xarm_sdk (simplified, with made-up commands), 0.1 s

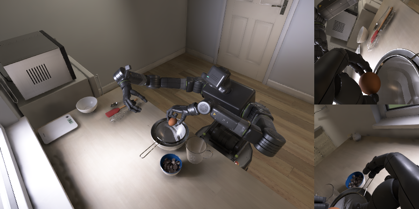R 658 -196 1022, -36 79 -50, 91 42 0, 59, tips 15 10 125, 24 84 125, 6 84 126, -10 40 66, -22 39 59. L 553 -70 915, 48 -20 -86, -3 97 -24, 37, tips 15 -19 124, 24 -72 125, 7 -71 125, -10 -41 59, -22 -41 53. Camera 1069 443 1684, -47 -58 -66, -75 66 -6
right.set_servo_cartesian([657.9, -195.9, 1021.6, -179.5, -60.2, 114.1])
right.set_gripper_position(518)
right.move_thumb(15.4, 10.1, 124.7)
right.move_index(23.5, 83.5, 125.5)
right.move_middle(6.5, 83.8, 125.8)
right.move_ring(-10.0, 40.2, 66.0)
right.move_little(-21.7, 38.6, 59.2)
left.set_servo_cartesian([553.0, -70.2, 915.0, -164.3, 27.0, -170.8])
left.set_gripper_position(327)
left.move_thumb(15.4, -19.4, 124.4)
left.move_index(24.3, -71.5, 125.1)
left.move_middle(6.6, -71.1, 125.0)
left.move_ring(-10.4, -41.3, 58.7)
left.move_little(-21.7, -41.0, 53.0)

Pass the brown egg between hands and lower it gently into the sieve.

right.set_servo_cartesian([657.9, -196.0, 1021.7, -179.4, -60.1, 114.1])
right.set_gripper_position(521)
right.move_thumb(15.5, 9.5, 124.7)
right.move_index(23.5, 83.9, 125.5)
right.move_middle(6.4, 84.0, 125.9)
right.move_ring(-10.1, 40.2, 65.7)
right.move_little(-21.4, 38.7, 59.3)
left.set_servo_cartesian([553.3, -73.0, 892.8, -171.9, 29.6, -175.0])
left.set_gripper_position(195)
left.move_thumb(15.2, -26.4, 123.4)
left.move_index(23.8, -67.6, 124.4)
left.move_middle(6.5, -68.2, 124.3)
left.move_ring(-9.7, -40.9, 59.5)
left.move_little(-21.3, -41.0, 52.8)
